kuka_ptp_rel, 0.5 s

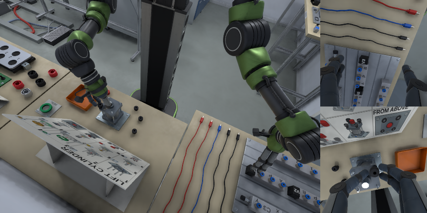R joints -16 6 88 33 -78 114, 496 -51 126, -1 -6 -100, -19 -98 6, 23, tips 0 -20 146, 12 19 146, -12 19 147. L joints 41 32 51 -27 -113 -45, 442 594 139, 0 0 -100, -100 0 0, 126, tips 0 75 145, 12 -74 147, -12 -74 147. Torso joints 845. Base. Camera 807 267 726, -56 -12 -82, -35 93 10

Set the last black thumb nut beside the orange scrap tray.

R: PTP_REL {A1 0.37, A2 1.49, A3 -1.80, A4 2.09, A5 -5.78, A6 -9.01}
R: GRIP(0.4)
R: SET_thumb({thumb_x 0.0, thumb_y 4.0, thumb_z 0.0})
R: SET_index({index_x 0.0, index_y -4.6, index_z 0.1})
R: SET_middle({middle_x 0.0, middle_y -2.9, middle_z 0.1})
L: PTP_REL {A1 -0.01, A2 0.04, A3 -0.08, A4 0.01, A5 0.02, A6 0.03}
